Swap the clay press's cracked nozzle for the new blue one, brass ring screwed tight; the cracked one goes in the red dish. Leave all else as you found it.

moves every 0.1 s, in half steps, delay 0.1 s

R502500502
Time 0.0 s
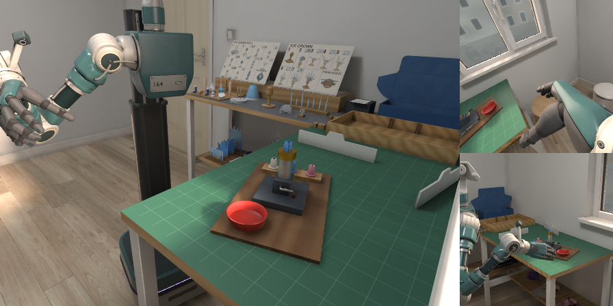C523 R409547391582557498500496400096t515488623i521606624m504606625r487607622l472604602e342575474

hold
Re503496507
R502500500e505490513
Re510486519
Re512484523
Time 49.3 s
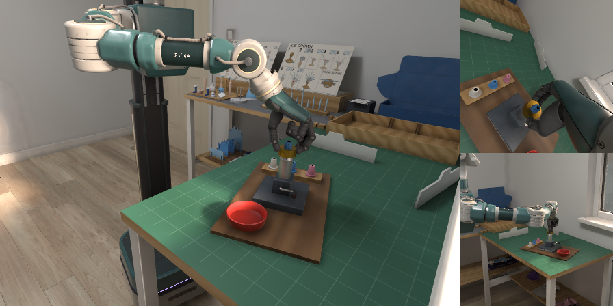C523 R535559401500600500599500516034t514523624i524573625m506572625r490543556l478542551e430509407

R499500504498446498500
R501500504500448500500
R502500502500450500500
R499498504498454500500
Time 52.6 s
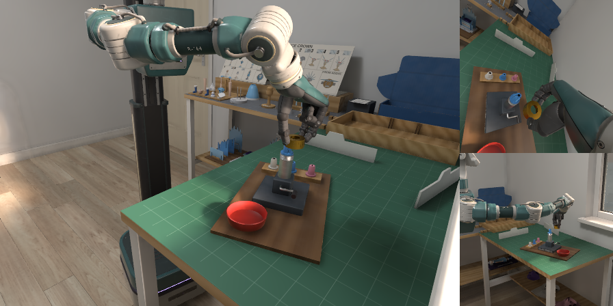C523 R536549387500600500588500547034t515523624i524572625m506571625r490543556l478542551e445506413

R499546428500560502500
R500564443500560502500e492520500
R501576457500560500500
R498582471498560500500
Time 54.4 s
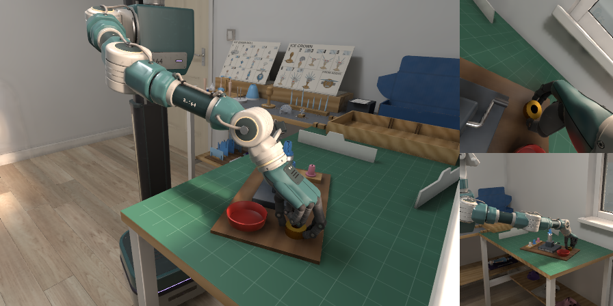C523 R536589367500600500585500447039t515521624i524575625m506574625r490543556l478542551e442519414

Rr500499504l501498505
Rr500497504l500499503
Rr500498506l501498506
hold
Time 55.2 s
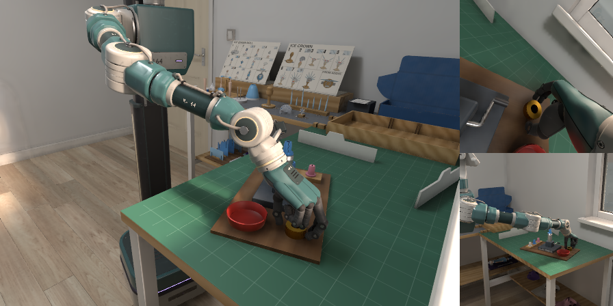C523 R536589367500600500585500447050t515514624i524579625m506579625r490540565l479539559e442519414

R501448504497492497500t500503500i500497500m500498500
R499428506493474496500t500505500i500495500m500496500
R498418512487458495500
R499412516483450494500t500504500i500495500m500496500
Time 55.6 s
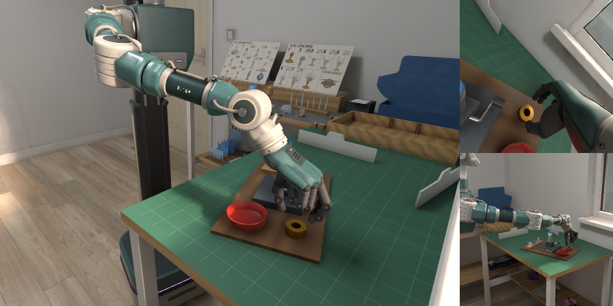C523 R536577367502600496591497459044t515517624i524576625m506577625r490540566l479539559e438515411

R499412522483446494500t500499500i500501500m500501500e473472484
R499416535485446495500t500505500i500498500m500498500r500500499
R499420545485446495500t500501500r499500500
R496434558483446494500t500503500m500499500r499500500
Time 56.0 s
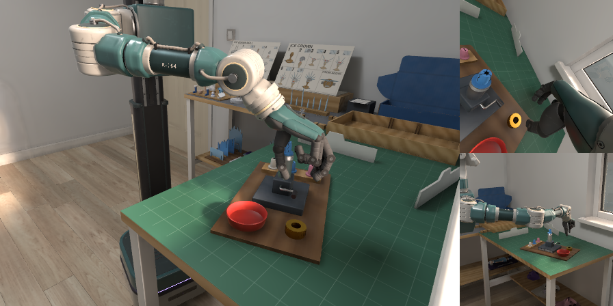C523 R536559372510598486599490498039t515520624i524574625m506575625r490540566l479539559e431509407

R497446571483446494500t500510498i499494499m500495499r500500498l500501498
R497462581485446495500t500501500i499500500m500500501r501500500l500500501
R498478587485446495500t500507499i500497500m500496500r500500499l500500499e486506497
R498490585485450495500t500495501i501503501m500501501r500500501l500500501e490506498
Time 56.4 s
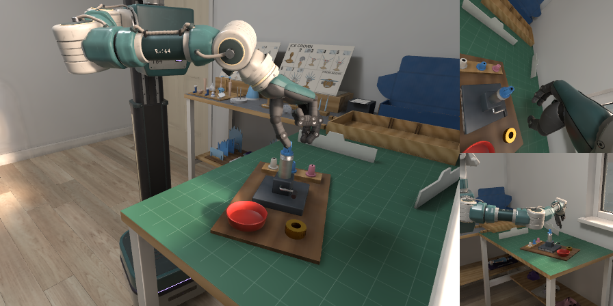C523 R535549387521596480591488539030t515526623i523570625m506572625r490540565l479539559e425508405

R496498575487454495500r500500501
R498506557490464498500i500502500
R501514535494478499500
R502510519498488500500
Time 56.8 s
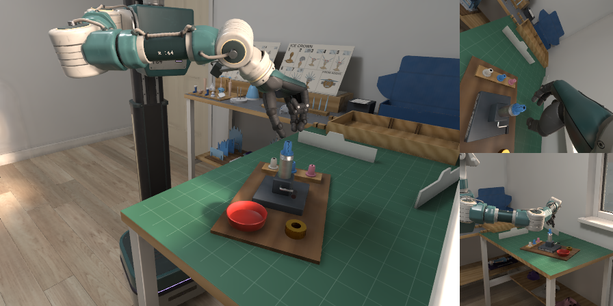C523 R535549401530593479575491566035t515522624i524572625m506572625r490540566l478539559e423510405

R500504508500496500500
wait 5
R502500502
hold
hold
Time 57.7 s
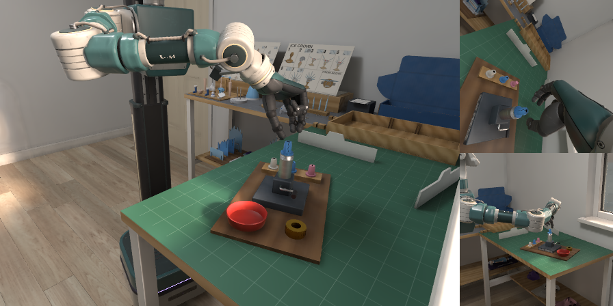C523 R535550402531593479572491568035t515522624i524572625m506572625r490540566l478539559e423511405

hold
R499516504t500502500m500499500
R499534504t500506499i500498500m500497499r500500499l500500499
R502540502t500501500i500500501m500499500r499500500l501500500
R502532502t500505499i500497499m500497499r500500499
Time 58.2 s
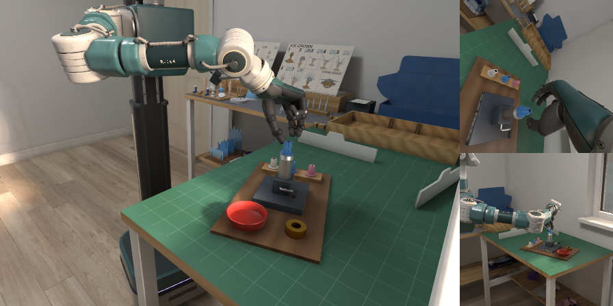C523 R535555402531593480572491568031t515525624i524571625m506571625r490540566l478539559e423515406

R499518504t500498501i500499500m500500501r500500501l500500501
hold
hold
R502500502t500502500i500498500m500497500
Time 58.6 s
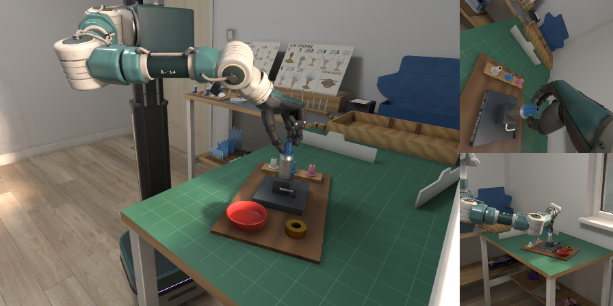C523 R535558402531593479572491568031t515524624i524570625m506570626r490540566l478539560e423516406

Rt500506500i500495500m500494500
hold
Rt500505500i500495500m500494500
Rt500505500i500495500m500494500
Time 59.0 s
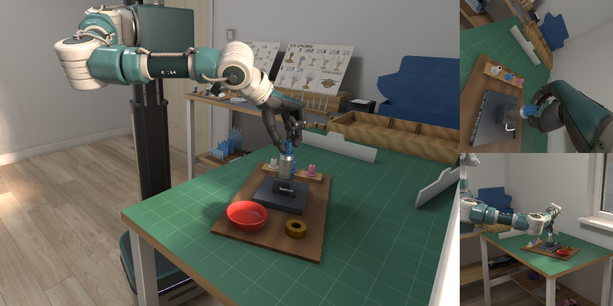C523 R535558402531593479572491568022t515529625i524566625m506565626r490540566l478539560e423516406

Rt500504500i500495500m500494500
Rt500505500i500495500m500494500
Rt499500500i500495500m500499499
Rt500503499i500499500m500498499
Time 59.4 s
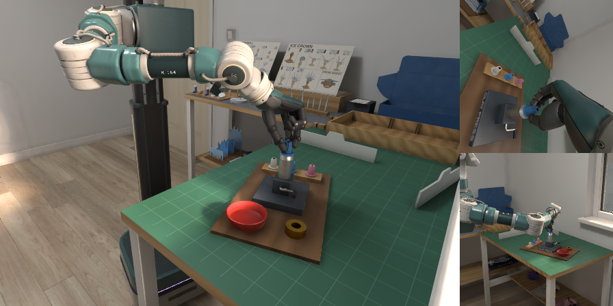C523 R535558402531593479572491568013t515532625i524561626m506559626r490540566l478539560e423516406

Rt500508498i499498499m500496498r500500498l501500499
Rt501513496i499496498m500494497r500500497l501500497
Rt501510497i499496498m500495498
Rt501510497i499495498m500494498r500500497l501500497
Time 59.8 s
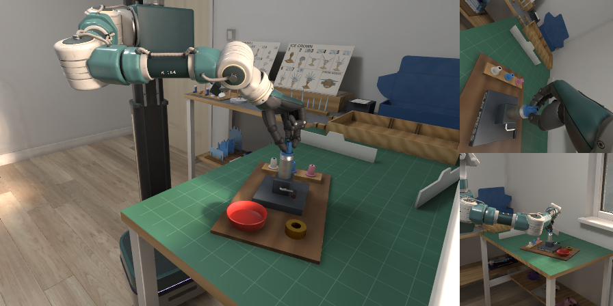C523 R535558402531593479572491568011t515533624i524560625m506559625r490540564l479539558e423516406

Rr500500497l501500498
Rl500500498
Rt501510497r500500497l500500498
Rt501511497l500500498
R499496504i499494499r500501497l500501498
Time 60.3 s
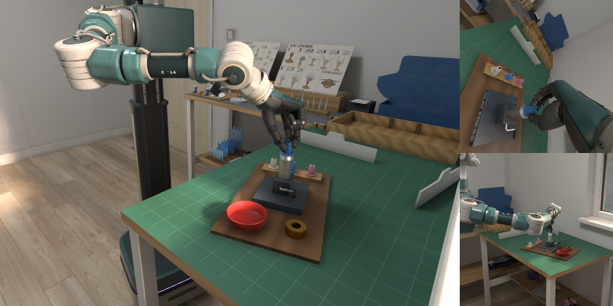C523 R535558402531593479572491568011t516533624i524560625m506559626r490540560l479539554e423516406

R500484502l500501498
R498474500m500494497r500501498l500501498
R481472484500504500500t500512496i499494498e485482493
R461480461500508500500r499501499l500501499e468484489
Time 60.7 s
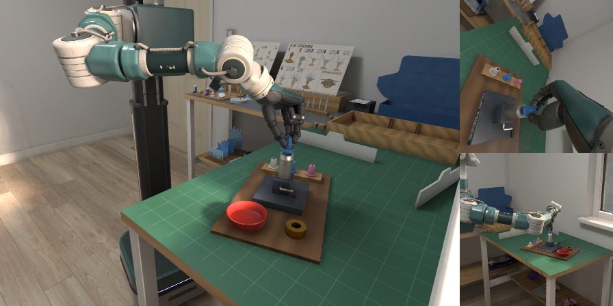C523 R534555401531593479573491568011t516533624i524560626m506558626r490541558l479541552e423515406

R442492437500512500500r499501499l500501499
R428506423500514500500
R425528421500516500500t500513496i499494498r500501499
R431550428500516500500r500502499e449522501
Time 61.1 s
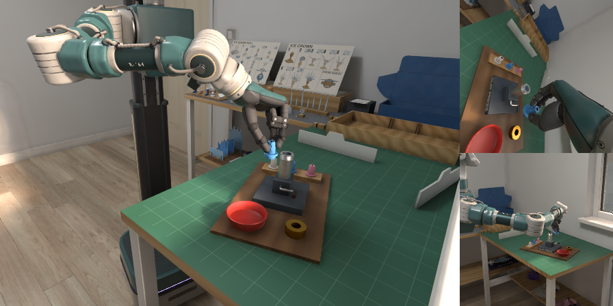C523 R521554386529593477579490561011t516533624i524560626m506558625r490541557l478542551e413513403

R450574446500516502500m499494498e466528505
R470586467500514502500e484536509
R487574485500510500500e494534509
R495550495498508500500
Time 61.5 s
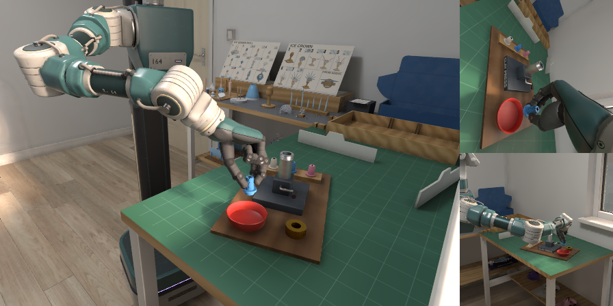C523 R511570375526593474585490552011t515533624i524560625m506558626r490543556l478542551e404520404

R498524502
hold
hold
hold
hold
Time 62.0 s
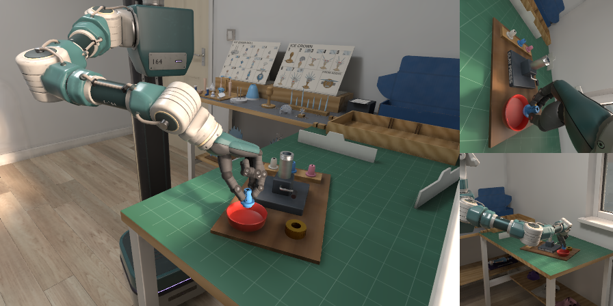C523 R511575375526593473586490550010t515533624i524560625m506558626r490543556l478542551e404523405

hold
R501518504
R501536506
R501542506
R501534504
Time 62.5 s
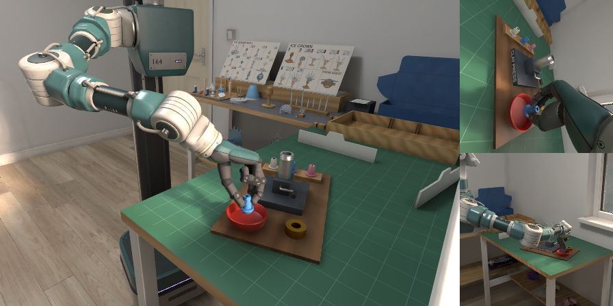C523 R511580375526593473586490550010t515533624i524560625m506558626r490543556l478542551e404525406

R501524504
R501516504t501510497i499495498m500496498
R500508502t500503499i500498499m500498499
Rt500499500i500501500m500501500
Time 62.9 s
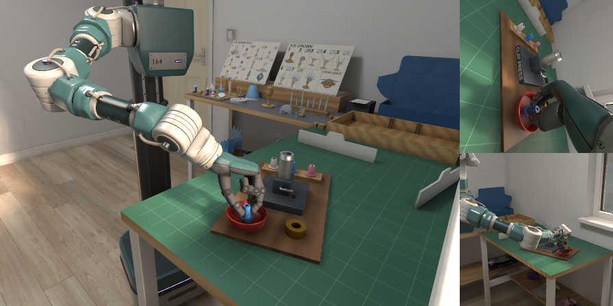C523 R511585375526593473586490550011t515533624i524560625m506558626r490543556l478542551e405528407

Rt500499500i500501500m500501500
Rt500498500i500502500m500502500
Rt500498500i500503500m500502500
Rt500494500i500506500m500507500r500499501l500499501
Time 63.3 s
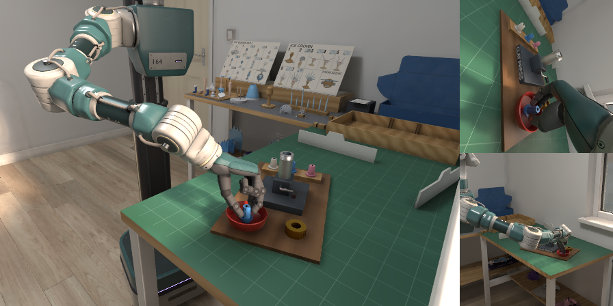C523 R511586375526593473586490550015t515531624i524562625m506560626r490543556l478542551e405528407

Rt500492500i500508500m500510500r500499502
Rt500494500r500498506l501498505
Rr500499504l501499504
Rm501501499r500497504
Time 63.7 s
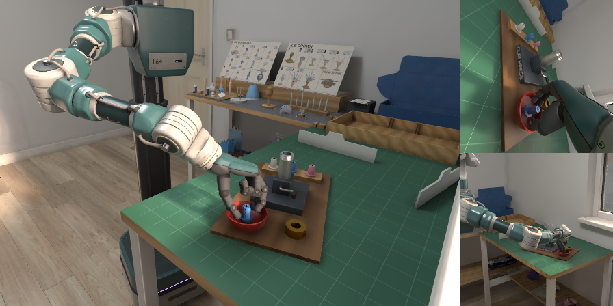C523 R511586375526593473586490550031t515524624i524570625m506570626r490541560l478540554e405528407

Rr500499505l501499503
hold
Rl500499503
hold
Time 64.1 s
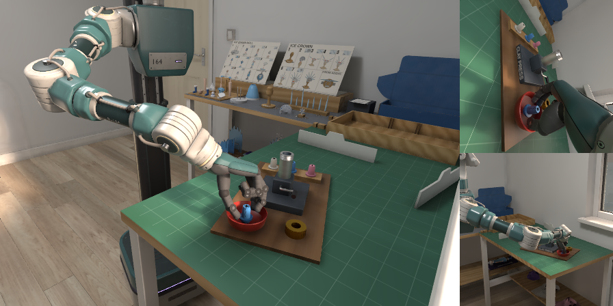C523 R511586375526593473586490550032t515523624i524570625m506570625r490540565l479539558e405528407

Rr500500501
Rl500501501
R501494504
R501472504
R501446504t500498500i500502500m500502500
R506416511500494500500e497458487
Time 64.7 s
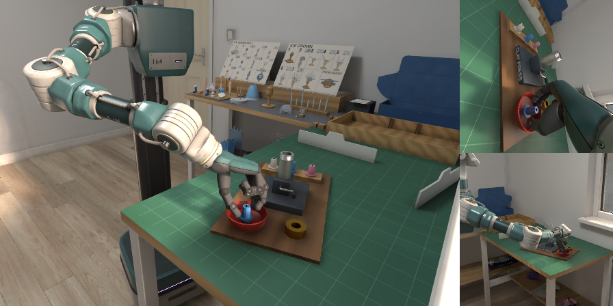C523 R511583375526593473586490550032t515523624i524571625m507570625r490540566l478539560e405527406

R513402523500488500500e507452485
R529404545500484500500e519456488
R544420571502482500500
R557442588502482500500
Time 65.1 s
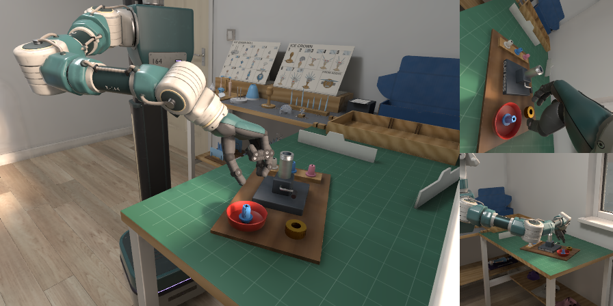C523 R514564380528593475582490556035t515522624i524572625m507572625r490540566l478539560e405518404

R562462595500484502500
R565480600500484500500
R564490602500484500500e558496508
R564504604500484500500e563498511
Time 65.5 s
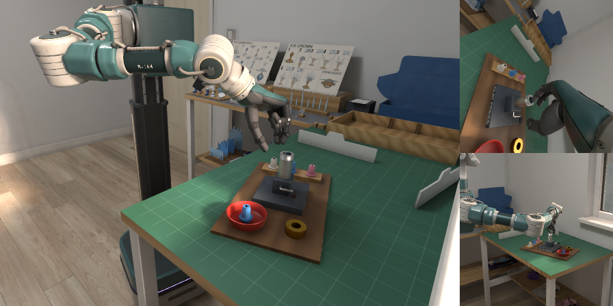C523 R527555400530593479574491566035t515522624i524572625m507572625r490540566l478539560e415515404

R564514602500482500500e568510518
R561534597500482500500e566524524
R557550588500484500500e564528528
R543568568500486500500e553540530
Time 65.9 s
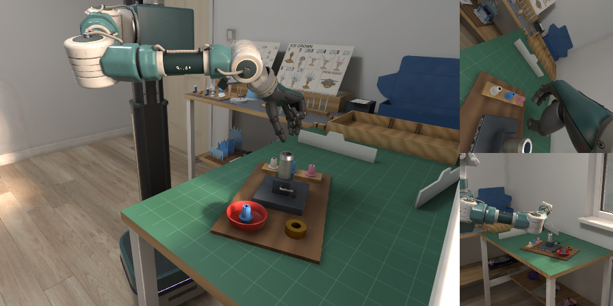C523 R540559422532593483565491575035t515522624i524572625m507572625r490540566l478539560e429516408

R529578547500486498500e538548531
R515570526500490498500
R506550511500494500500
R501526504500496500500
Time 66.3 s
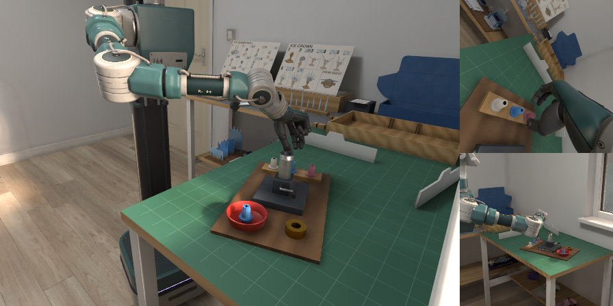C523 R547574433534593487557491581035t515522624i524572625m507572625r490540566l478539560e438524414

hold
R500498502
hold
hold
hold
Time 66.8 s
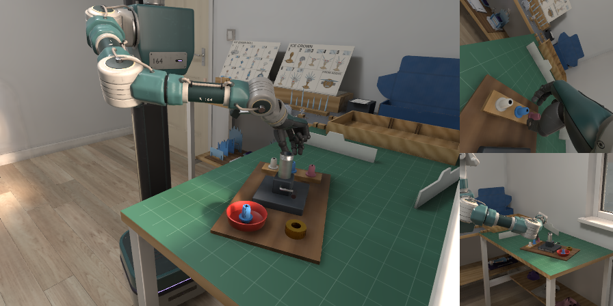C523 R548577433534593487556490582035t515522624i524572625m507572625r490540566l478539560e438527415

R499516504t501503500i500499500
R499532504t501507499i499497500m500498500r500500499l501500499
R499536504t500502500i500499500m500499500r500501500l501500500
R500530502t500506499i499497500m500497500r500500499l500500499
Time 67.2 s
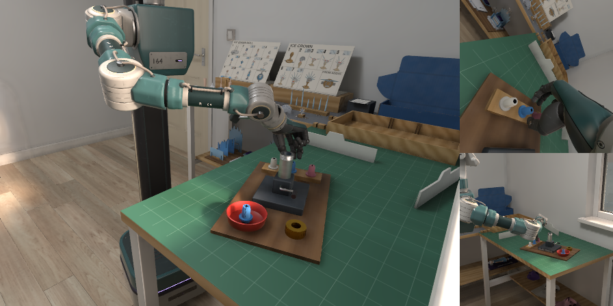C523 R547582433534593488556490582030t515526624i524571625m507571625r490540566l479539559e438529416

R500518502t500497500i500499500m500500501r500500501l500500501
Ri500499500
Ri500501500m500501500
Rt500501501i500497500m500497500
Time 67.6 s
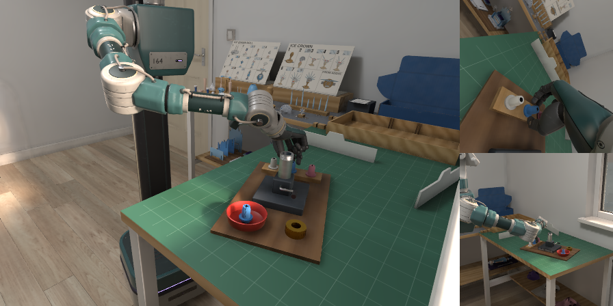C523 R547585433534593488556490582031t515524624i523570625m507570626r490540567l479539560e438531417

Rt500504501i500495500m500494500
Rt500504500
Rt500506500i500495500m500494500
Rt500505500i500495500m500494500
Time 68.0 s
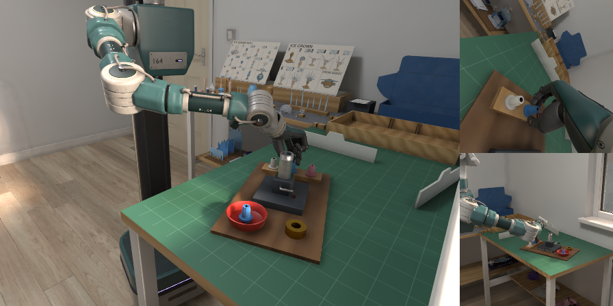C523 R547585433534593488556490582023t515527625i523565625m507565626r490540567l479539560e438531417

Rt500504500i500495500m500494500
Rt500505500i500495500m500494500
Rt500505500i500495500m500494500
Rt500503499i500498499m500498499r500500499
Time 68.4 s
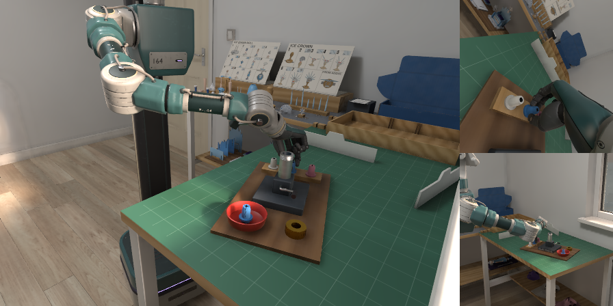C523 R547585433534593488556490582013t515531625i524560626m507559626r490540567l479539560e438531417

Rt500508497i499497498m499496497r500500498l500500498
Rt501513495i499495497m499495496r500500497
Rt501514496i499494498r500500497l501500497
Rm500494497r500500497
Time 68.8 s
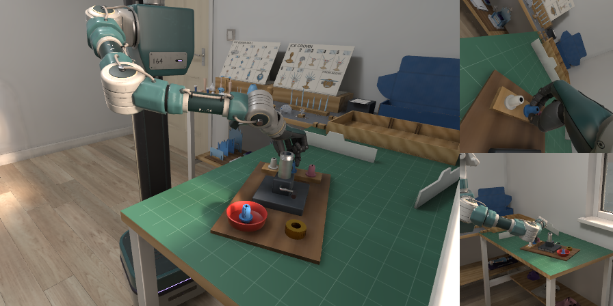C523 R547585433534593488556490582011t515533624i524560625m506558625r490540564l479539558e438531417

Ri499493498m500494498r500500497l501501497
Rt501512496r500500497
Rr500500497l500500498
Rr500500497l500500498
